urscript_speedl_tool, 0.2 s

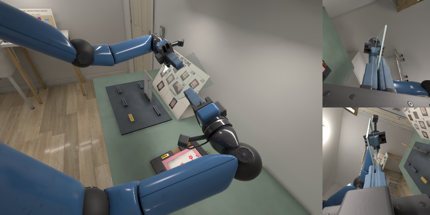R 101 257 369, -35 -9 93, 41 88 24, 2. L 76 231 513, 42 4 -91, -41 -88 -23, 6. Base. Camera 624, 4 65 76, 100 -5 0

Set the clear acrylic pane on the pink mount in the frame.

speedl(in_tool([0.000, 0.000, 0.000, 0.00, 0.00, 0.00]), a=5) # right
rq_move(255) # right
speedl(in_tool([0.000, -0.003, 0.005, 0.00, 0.00, 0.00]), a=5) # left
rq_move(190) # left
set_base([0.000, 0.000, 0.00])
